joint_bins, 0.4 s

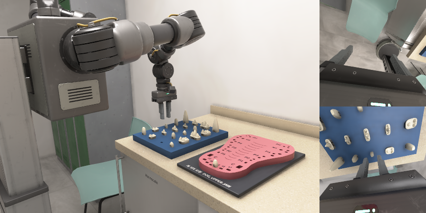R joints 100 -2 -113 88 -67 11 94, 505 -5 89, 0 -1 -100, -100 7 0, 26. L joints -23 130 19 118 -63 27 140, 413 458 268, 0 0 -100, 0 -100 0, 110. Torso joints 812. Base. Camera -233 -853 400, 62 75 -23, 76 -65 -5

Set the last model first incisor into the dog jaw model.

127 126 127 125 128 128 127 60 128 128 128 128 128 128 127 255 128 128 128 128
